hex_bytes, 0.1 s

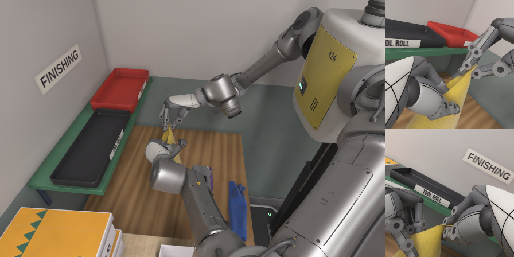R -69 514 582, -38 91 -16, -92 -38 6, 0, tips 18 46 135, 25 55 136, 6 50 133, -11 51 131. L -55 566 544, 40 57 71, 87 0 -49, 0, tips 17 -42 136, 18 -56 136, 7 -47 76, -11 -43 68. Base. Camera 885, 3 66 75, 100 -4 0

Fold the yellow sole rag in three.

800800800800800800FFF800800800800800800800800800800800800800800800800800800FFF80280F7FC800800800800800800800800800800800800
